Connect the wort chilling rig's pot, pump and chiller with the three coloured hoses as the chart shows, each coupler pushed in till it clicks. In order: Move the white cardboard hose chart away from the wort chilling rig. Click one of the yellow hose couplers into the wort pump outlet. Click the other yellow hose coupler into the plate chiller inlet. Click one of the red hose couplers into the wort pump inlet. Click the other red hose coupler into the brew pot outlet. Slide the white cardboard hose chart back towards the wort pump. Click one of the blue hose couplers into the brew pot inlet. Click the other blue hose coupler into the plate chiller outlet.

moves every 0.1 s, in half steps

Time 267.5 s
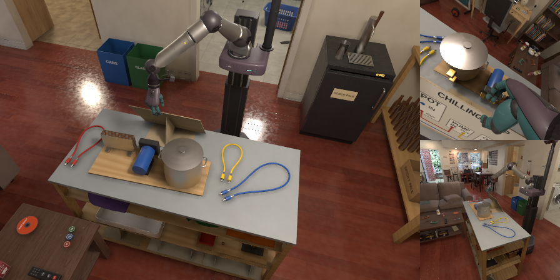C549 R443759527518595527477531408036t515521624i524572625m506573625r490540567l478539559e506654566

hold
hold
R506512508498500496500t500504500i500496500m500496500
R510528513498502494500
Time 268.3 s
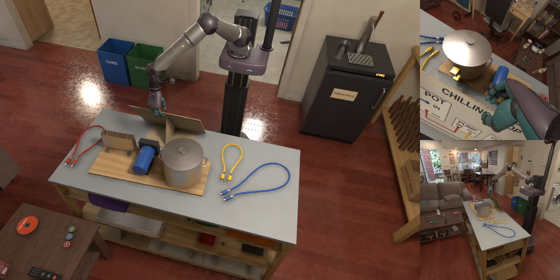C549 R445767531524594526477531408026t515526624i524567625m506567625r490540566l478539559e502657567

R509534516497502493500t500504499i500498499m500498499r500500499l501500500
R507524512498502494500t501516495i499491498m500492497r500500498l501500499
R506514508t499493502i501504501m500503501r500500501l500500501
Rm500503502r500500501l500500501
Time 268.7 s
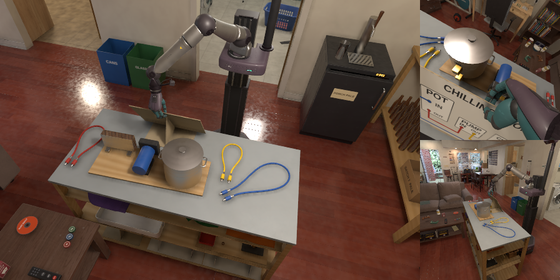C549 R446771532527593524477531408013t516535622i523562624m506563624r490540565l479539559e499659568

hold
Ri500502501
hold
hold
Rt500505500i500495500m500495500
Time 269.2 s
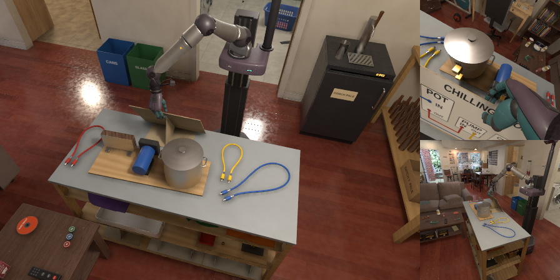C549 R446772532528593524477531408023t515528624i524566626m506566625r490540566l479539559e499659568

Rt500504501
Ri500494500m500495500
Rt500504500i500494500m500495500
Rt500505500i500495500m500495500
